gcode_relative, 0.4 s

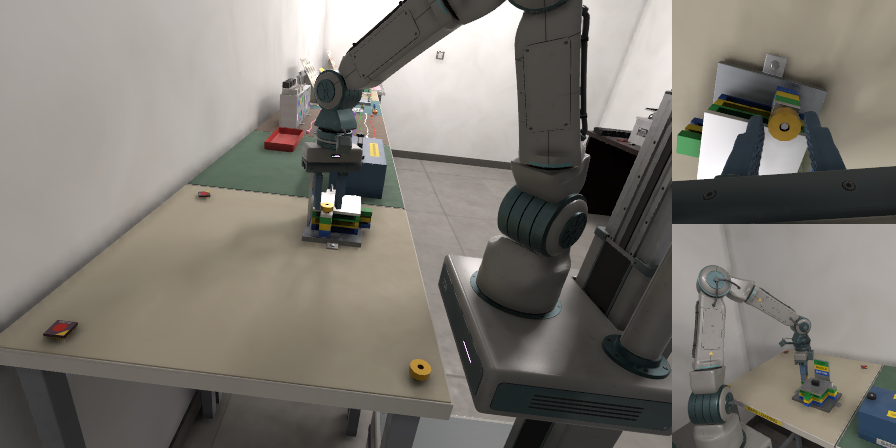R 440 -101 85, 0 0 -100, 94 35 0, 34. Camera 402 645 393, 2 -90 -43, -99 -7 10

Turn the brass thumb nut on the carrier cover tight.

G91 G1 X0.0 Y0.3 Z-0.4 A0.1 B-0.1 C8.2 S20.3
